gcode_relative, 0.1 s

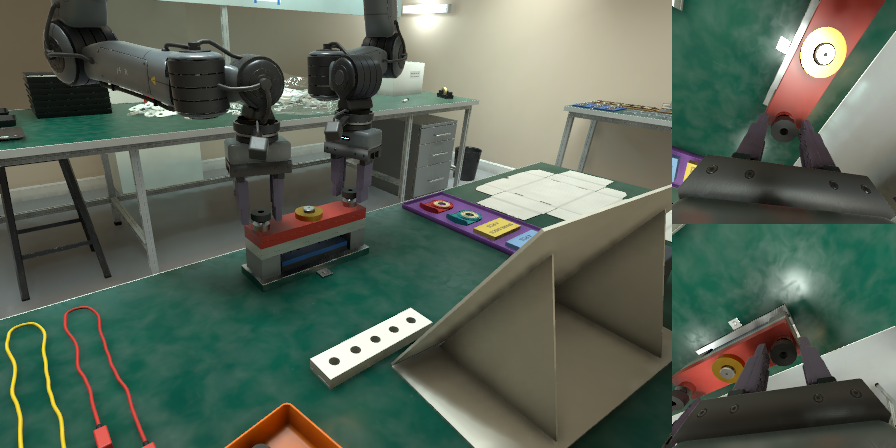R 216 -98 905, 0 0 -100, -26 -97 0, 44. L 212 94 905, 0 0 -100, -95 -31 0, 44. Base. Camera 788 -382 1179, -72 55 -42, 60 80 3

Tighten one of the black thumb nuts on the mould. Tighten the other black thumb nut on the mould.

T1 G91 G1 X0.0 Y0.0 Z0.0 A0.0 B-0.1 C12.2 S43.8
T2 G91 G1 X0.4 Y0.1 Z0.1 A0.0 B-0.1 C11.9 S44.2
